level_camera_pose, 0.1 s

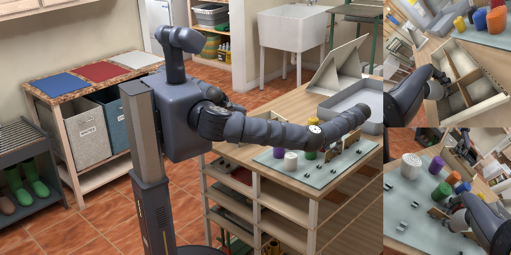R 505 913 1496, 0 100 0, -67 0 75, 13, tips 15 33 124, 24 60 125, 6 60 125, -10 41 66, -21 39 60. L 156 920 1789, 6 100 1, -90 6 -42, 0, tips 15 -41 125, 23 -55 126, 6 -55 125, -10 -43 56, -22 -42 51. Base. Camera 973, -4 45 89, 100 9 0
R626728624500600500433500575013t500500500i500500500m500500500r500500500l500500500 L539730697506600501410506458000t500500500i500500500m500500500r500500500l500500500 B500500500

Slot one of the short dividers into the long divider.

Rl500501500 L539731697506600501410506458000t502484494i498509496m499507497
